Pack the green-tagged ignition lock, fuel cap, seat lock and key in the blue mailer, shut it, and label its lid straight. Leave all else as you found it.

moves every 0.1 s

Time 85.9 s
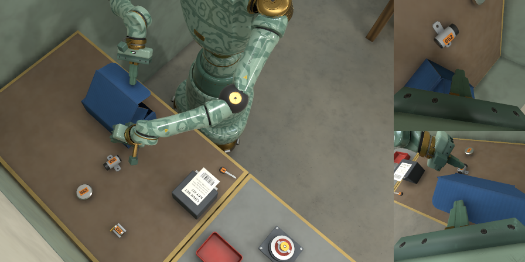C566 R444785423486574434402499520000e426776519 L426807378435574519426433507000e529756393

L496506504
L492512508500500499500
L489516511
L491515510
R499503499499500500500 L497510508
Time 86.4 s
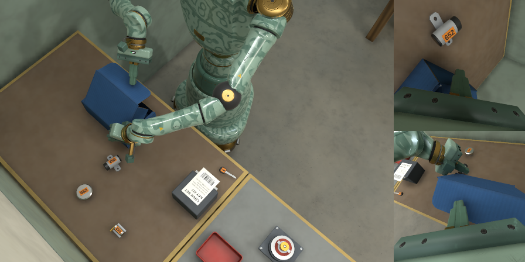C566 R444785423486574434402500520000e426776519 L422813383436575519425434507000e524758397

R499507498497501500500 L502503506
R498512497495501500500 L503500504
R497514496494500500500
R495517495493500501500 L500500502
R495519495492500502500
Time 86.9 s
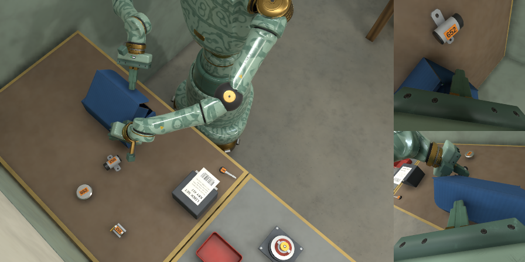C566 R442791421485568428402501521000e427779524 L423813384436575519425434507000e526759397

R496519496493500502500
R497517497494500502500
R499519499495501501500
R501521501497501500500
R502521502
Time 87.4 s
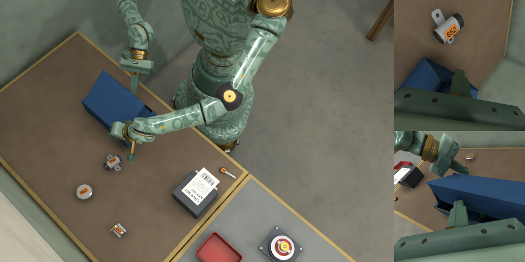C566 R442801421484559421402501521000e430784531 L423813384436575518425434507000e526759397

R502520503e509509508
R502517503e508508507
R503514504
R506506508
R508495511 L500499500
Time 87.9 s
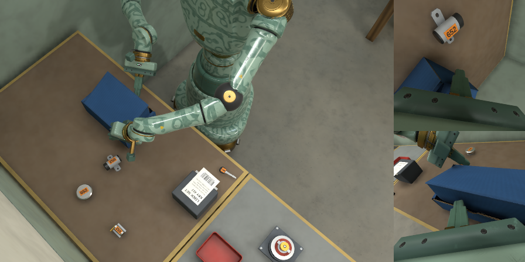C566 R445807424484559421402501521000e433787535 L423813384436575519425434507000e526759397

R502480510504500499500 L504493497
R495468506507500498500 L508487493
R492465503508500498500 L508485491
R493469502507500498500 L506488493
R495477501505500499500
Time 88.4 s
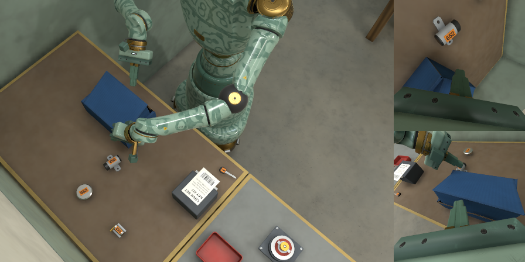C566 R442792426485568428402502521000e427782530 L426808381436575519425434507000e529757394

R497485501503500499500 L502498499
R499493501
hold
R500499500
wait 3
R493501492500499501500e501500496 L506492493499497503500
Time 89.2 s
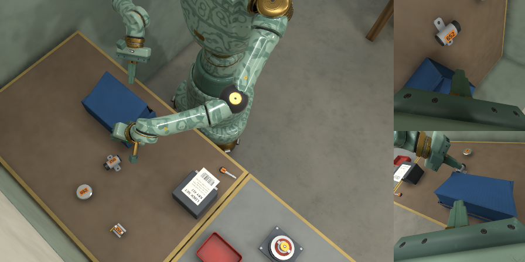C566 R441789427486569429402502521000e425779528 L426808380436575519425434507000e529757393

R484503483500499502500 L514486483499493506500
R478508476 L523486470497488511500
R477514475499500501500 L530490463496483514515
R486519485498500502500 L539497469496482514500e558505490
R498522498497500503500 L547503481497484512516
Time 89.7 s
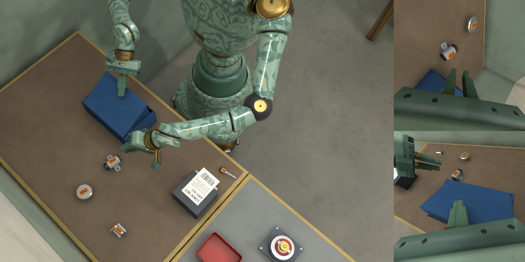C566 R432795416485568429402500520000e426778524 L439803366421562498438421495015e552759387

R505523506496500503500 L552507493498486509500
R506523507495500504500 L553509500499488506509
R505522506496500504500 L553509502500489504500
R504520505497500504500e510513512 L553508501500488503500
R502516503497500503500 L554506498499487503500
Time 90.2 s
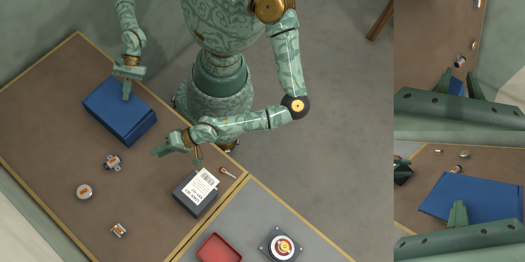C566 R434806419481562424402494520000e430784531 L467807365418553478450415484034e581762392

R502513502497500502500 L555505495499486503500
L555504493498484503500
R501503501 L555504491498483503500
L555503488497482503500e538510536
L554503486497482502500e534512539
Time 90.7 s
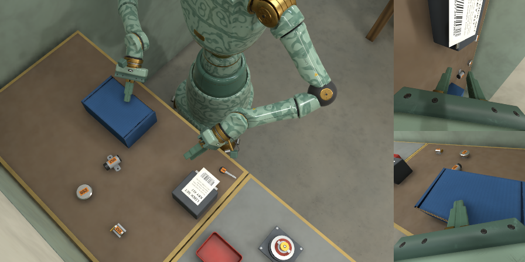C566 R435809419480559422402493520000e432786533 L496809361424547454461412474034e605765406

L552504484497482502500e527513539
L546504483497483502500e520514536
L533506482497486501500
L521507484498490500500
L511505489499494500500
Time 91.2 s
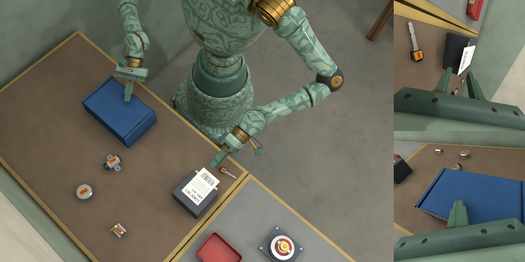C566 R435809419480559422402493520000e432786533 L515811354437542435471409470034e614771421

hold
hold
hold
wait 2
L499500500
hold
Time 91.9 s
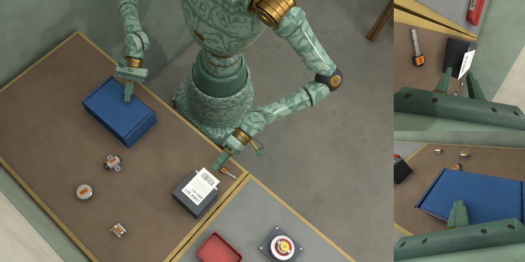C566 R435809419480559422402493520000e432786533 L516811353438542433472409469034e613772422

hold
hold
R499488500 L496500494
R499474500 L491500488
R499458500 L489500485
R497453501500500498500 L490499487
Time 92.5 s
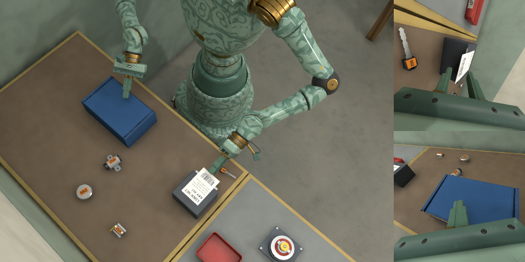C566 R434800419479559422402493520000e429784531 L513812348438542433472409469034e610773418

R484465503500501489500e486485498 L492496491500500499500
R468484504500502480500 L495494494500500499466
R459498505500503473500 L497495497
R459505506500503471500
R460501506501503471500
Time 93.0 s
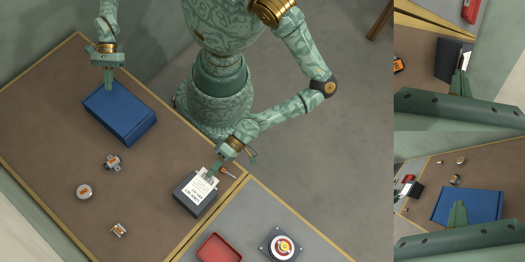C566 R419791421499563423407528525000e420775534 L511810345439542433471409469000e608772415

R461494507501503471500e487484502
R463493507501502472500e491487497
R467497507501501474500 L500498500
R474500505501501480500 L499490500
R483501504500501487500 L499481499
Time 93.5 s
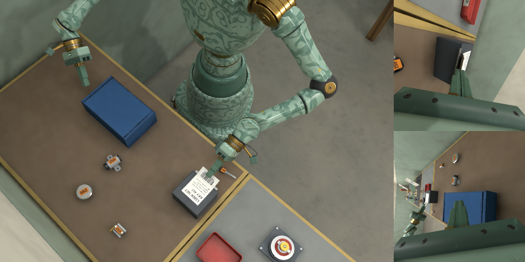C566 R401790424524560423429565528000e415768532 L511809345439543433471410469000e608771414

R492500502500501494500 L499474499
L500470500
L501470501
L501472501
L501477501
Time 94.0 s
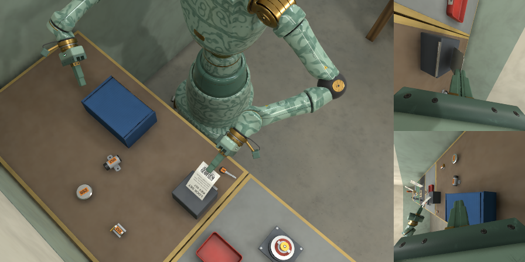C566 R398790425528557423435571529000e415768531 L511794345439542433471409469000e611761409

L500485501
L500493501
hold
hold
hold
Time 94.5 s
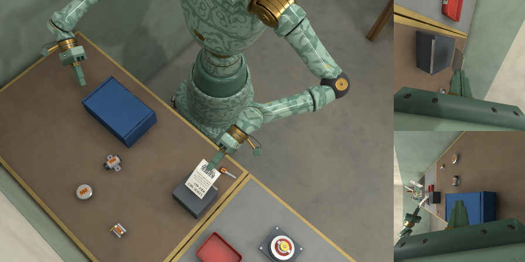C566 R398790425528558423435570529000e415768531 L511790345439542433471409469000e612758407

hold
hold
R499500501
hold
hold
